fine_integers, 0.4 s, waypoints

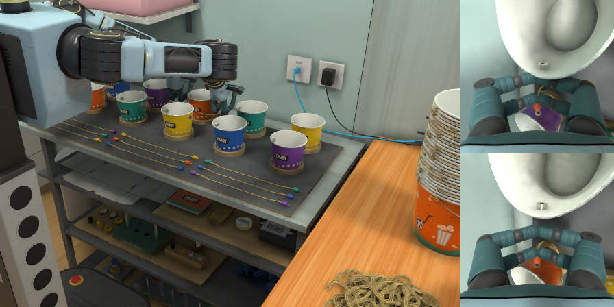R 653 -192 76, 53 0 -85, -84 -7 -53, 0, tips 19 -5 109, 19 7 109, -19 7 109, -19 -7 109. L 651 -11 85, 56 3 -83, -83 -5 -56, 0, tips 19 4 110, 19 -7 111, -19 -7 110, -19 7 110. Base. Camera -575 -930 707, 75 44 -50, 52 -86 1
65310,-19234,7616,-19739,18459,-5737,0,1857,-527,10908,1857,656,10891,-1857,706,10887,-1857,-733,10873,65101,-1108,8482,-19331,18193,-5560,0,1857,390,11031,1857,-702,11070,-1857,-665,11001,-1857,664,10987,0,0,0

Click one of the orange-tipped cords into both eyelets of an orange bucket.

65431,-19191,7598,-19732,18449,-5764,0,1857,-308,10785,1857,277,10629,-1857,336,10625,-1857,-366,10622,65177,-1388,8484,-19324,18182,-5587,0,1857,-62,10683,1857,-102,10670,-1857,-265,10701,-1857,264,10687,-22,4,-3
